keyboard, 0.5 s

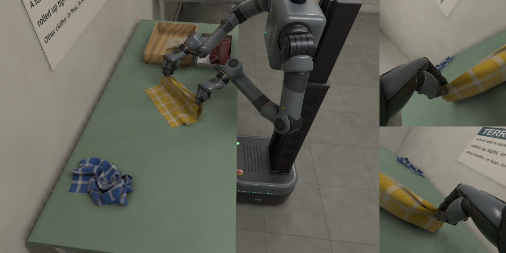R -107 873 1175, -39 87 -30, -70 -49 -52, 0, tips 17 35 125, 24 51 125, 6 50 126, -14 43 56. L 49 872 967, -39 87 -30, 69 49 53, 0, tips 15 -35 124, 24 -50 125, 6 -51 125, -14 -43 56. Base. Camera 963, 1 73 68, 100 -1 0

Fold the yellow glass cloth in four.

R> a39 r53 s31 i1 l2 L> a40 r54 s31 i2 l2
